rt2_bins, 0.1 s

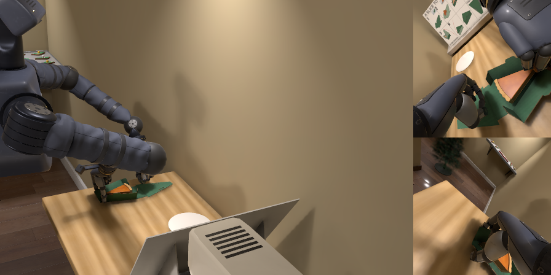R 315 187 28, 7 1 -100, -14 99 0, 42, tips 16 8 126, 15 85 128, 7 43 67, -10 40 59, -21 40 54. L 476 207 36, 2 0 -100, -12 99 0, 0, tips 17 -39 106, 19 -51 107, 7 -44 68, -10 -41 61, -21 -40 55. Camera 0 -1330 926, 40 83 -39, 91 -41 6

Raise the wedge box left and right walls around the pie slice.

0 128 128 129 128 128 128 151 128 128 128 128 128 128 128 128 127 128 128 128 128 128 128 128 128 128 128 128 128 255 128 128 128 128 128 128 128 128 128 128 128 128 128 128 128
